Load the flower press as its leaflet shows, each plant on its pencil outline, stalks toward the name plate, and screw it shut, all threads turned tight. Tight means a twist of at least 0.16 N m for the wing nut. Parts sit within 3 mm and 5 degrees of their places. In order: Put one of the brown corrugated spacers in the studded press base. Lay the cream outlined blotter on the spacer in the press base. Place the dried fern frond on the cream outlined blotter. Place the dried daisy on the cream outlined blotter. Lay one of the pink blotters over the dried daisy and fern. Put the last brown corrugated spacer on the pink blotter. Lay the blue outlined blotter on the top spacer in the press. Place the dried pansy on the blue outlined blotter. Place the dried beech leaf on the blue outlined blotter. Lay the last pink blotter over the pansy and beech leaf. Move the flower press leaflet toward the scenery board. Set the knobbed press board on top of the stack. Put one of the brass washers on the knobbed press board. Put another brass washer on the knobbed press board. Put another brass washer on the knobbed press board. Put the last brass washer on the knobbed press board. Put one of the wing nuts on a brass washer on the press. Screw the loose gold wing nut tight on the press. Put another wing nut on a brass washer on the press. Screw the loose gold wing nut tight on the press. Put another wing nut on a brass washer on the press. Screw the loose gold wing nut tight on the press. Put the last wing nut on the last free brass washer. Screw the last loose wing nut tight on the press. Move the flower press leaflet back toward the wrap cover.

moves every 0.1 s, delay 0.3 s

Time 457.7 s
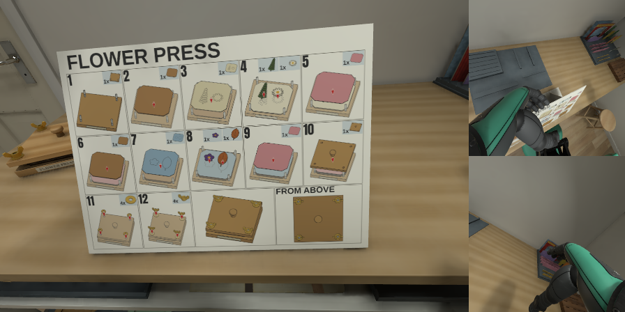C538 R597496278511591541523458588096t515488623i521606624m504606625r487607622l472604602e619528192 L477486325555557438478439424059t515490624i521416625m504416625r487415621l473413609e408496281 E515520

hold
hold
hold
hold
hold
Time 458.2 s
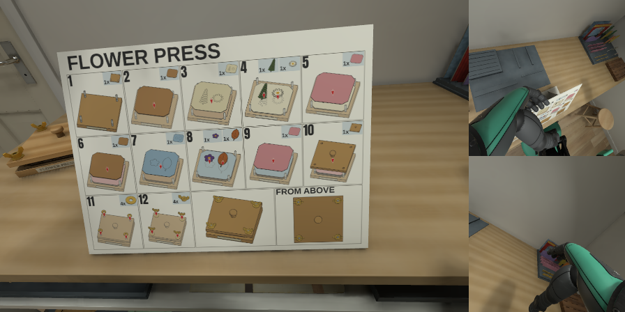C538 R597496278511591540523458588096t515488623i521606624m504606625r487607622l472604602e619528192 L478484323555556438477439424059t515490624i521416625m504416625r487415621l473413609e408496280 E515520

hold
hold
hold
hold
hold
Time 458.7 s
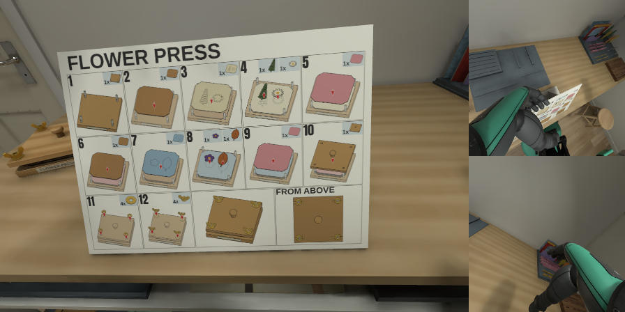C538 R597496278511591541523458588096t515488623i521606624m504606625r487607622l472604602e619528192 L478484323555556438477439424059t515490624i521416625m504416625r487415621l473413609e408496280 E515520

hold
hold
hold
hold
hold
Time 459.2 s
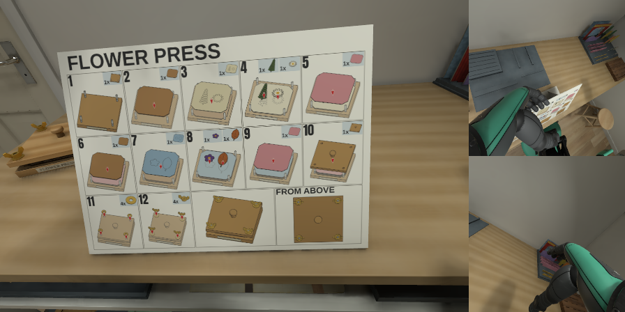C538 R597496278511591541523458588096t515488623i521606624m504606625r487607622l472604602e619528192 L478484323555556438477439424059t515490624i521416625m504416625r487415621l473413609e408496280 E515520

done
